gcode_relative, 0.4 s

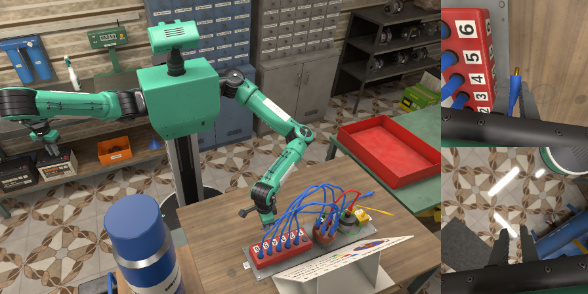R -37 -619 239, 0 0 -100, 50 87 0, 17. L 610 176 91, 3 14 -99, -98 18 0, 15. Base. Camera 1214 -220 1128, -72 25 -65, 35 93 -3

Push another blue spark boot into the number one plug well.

T2 G91 G1 X26.6 Y38.8 Z30.0 A17.9 B-3.9 C-17.1 S0.0
